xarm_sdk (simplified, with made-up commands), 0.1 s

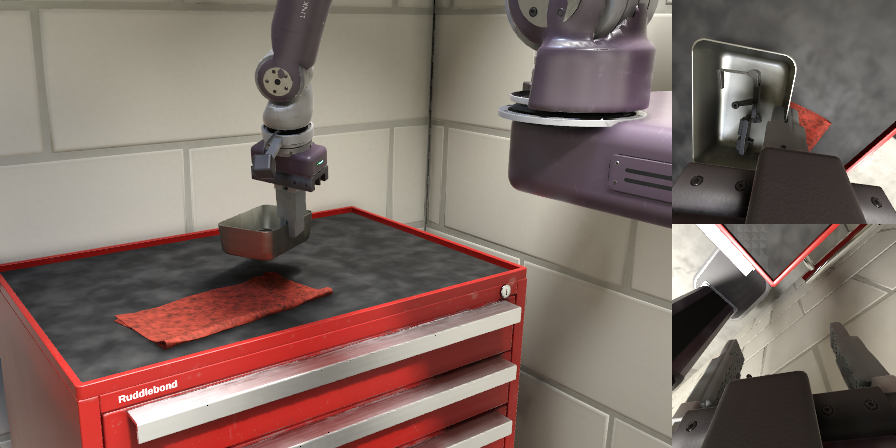R 338 -128 174, 0 0 -100, 85 -52 0, 94. L 496 225 90, 18 -15 -97, -88 -47 -9, 2. Camera -375 751 378, 79 -55 -27, -57 -82 1
right.set_servo_cartesian([338.3, -128.4, 173.9, 180.0, -0.3, 58.5])
right.set_gripper_position(850)
left.set_servo_cartesian([495.8, 224.6, 90.5, -174.7, -12.7, -62.7])
left.set_gripper_position(19)

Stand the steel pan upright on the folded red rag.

right.set_servo_cartesian([338.3, -128.3, 173.9, 180.0, -0.3, 58.5])
left.set_servo_cartesian([464.4, 279.4, 90.5, -174.4, -12.1, -71.8])
left.set_gripper_position(0)
